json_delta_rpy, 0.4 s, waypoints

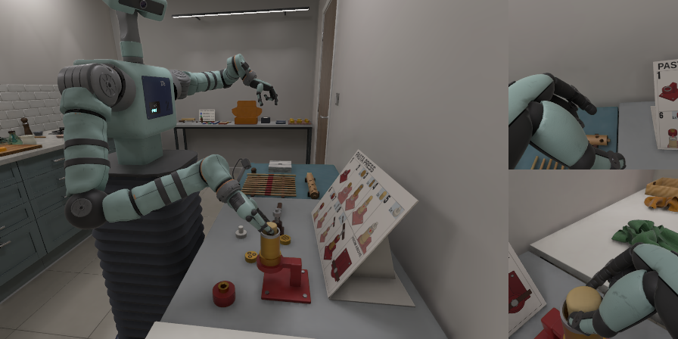R 472 -303 178, 66 19 -72, 27 -96 0, 17, tips 12 18 105, 13 59 105, 5 37 58. L 438 201 441, 24 -43 -87, -87 -50 0, 34, tips 13 -7 105, 13 -71 105, 5 -36 62. Base. Camera 509 -828 499, -12 94 -32, 99 13 -2

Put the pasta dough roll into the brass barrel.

{"right": {"position": {"x": -0.3, "y": -0.3, "z": -3.4}, "rotation": {"roll": 0.0, "pitch": 0.1, "yaw": 0.1}, "grip": 0.03, "thumb": {"thumb_x": -0.9, "thumb_y": 1.9, "thumb_z": -0.8}, "index": {"index_x": -0.1, "index_y": -3.6, "index_z": -1.1}, "middle": {"middle_x": 0.0, "middle_y": 0.0, "middle_z": 1.0}}, "left": {"position": {"x": 0.1, "y": 0.0, "z": 0.1}, "thumb": {"thumb_x": 0.1, "thumb_y": 0.0, "thumb_z": 0.0}, "index": {"index_x": 0.0, "index_y": -0.2, "index_z": 0.0}, "middle": {"middle_x": 0.0, "middle_y": 0.2, "middle_z": -0.6}}, "base": {"forward": 0.0, "left": -0.1, "turn_left": 0.0}}
